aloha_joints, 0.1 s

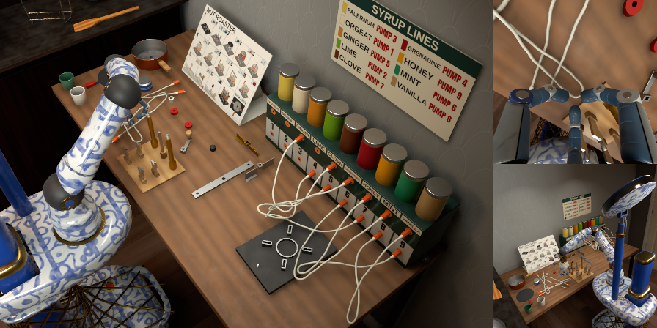R joints 6 42 66 107 132 -61 -24, 405 290 81, 6 -1 -100, 24 -97 2, 21, tips 0 -18 133, 15 9 133, -16 9 132. Torso joints 513. Base. Camera -15 -992 1324, 38 53 -76, 81 -59 0
[0.113, 0.735, 1.152, 1.864, 2.298, -1.068, -0.426, 0.14, 0.000, -0.018, 0.133, 0.015, 0.009, 0.133, -0.016, 0.009, 0.132, 0.513, 0.000, 0.000, 0.000]

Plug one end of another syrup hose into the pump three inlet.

[0.115, 0.778, 1.177, 1.936, 2.282, -1.042, -0.513, 0.14, 0.000, -0.018, 0.133, 0.016, 0.009, 0.133, -0.016, 0.009, 0.133, 0.513, 0.000, 0.000, 0.000]
